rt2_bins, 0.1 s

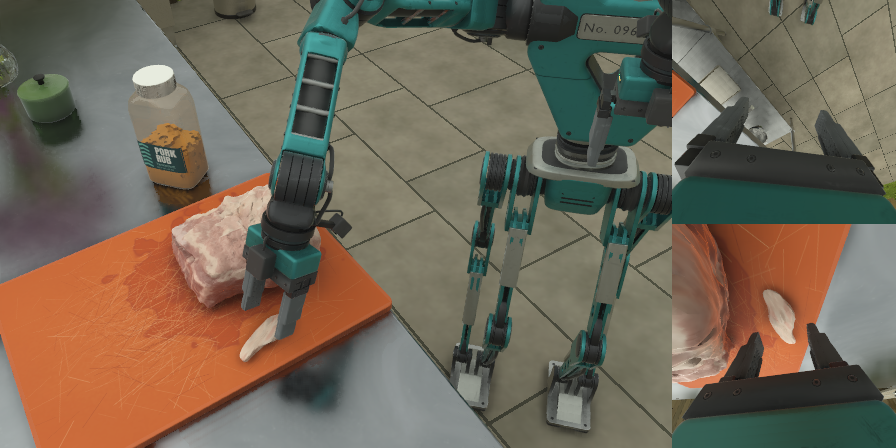R 610 -445 956, 32 -19 -93, 50 87 0, 62. L 410 -5 1148, 0 0 -100, 0 100 0, 94. Camera 1108 -182 1643, -69 -22 -69, -26 96 -4

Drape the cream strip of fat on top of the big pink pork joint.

0 129 127 123 128 128 128 87 128 128 128 128 128 128 0
